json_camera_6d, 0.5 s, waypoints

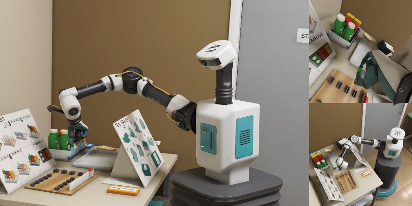R -369 190 1930, -12 98 16, 23 -13 97, 15, tips 18 26 107, 17 67 108, 6 45 62, -10 43 56, -22 42 51. Base. Camera 1470, 5 -99 -14
{"arm": {"position": [-0.369, 0.190, 1.930], "rotation": [-0.966, -0.154, 0.205, 0.226, -0.127, 0.966], "gripper": 0.015, "thumb": [0.018, 0.026, 0.107], "index": [0.017, 0.067, 0.108], "middle": [0.006, 0.045, 0.062], "ring": [-0.010, 0.043, 0.056], "little": [-0.022, 0.042, 0.051]}, "base": [0.000, 0.000, 0.000]}

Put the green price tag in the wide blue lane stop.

{"arm": {"position": [-0.420, 0.117, 2.085], "rotation": [-0.982, -0.145, 0.122, 0.142, -0.141, 0.980], "gripper": 0.000, "thumb": [0.017, 0.031, 0.104], "index": [0.018, 0.060, 0.105], "middle": [0.006, 0.045, 0.062], "ring": [-0.010, 0.043, 0.056], "little": [-0.022, 0.042, 0.051]}, "base": [0.000, 0.000, -0.002]}
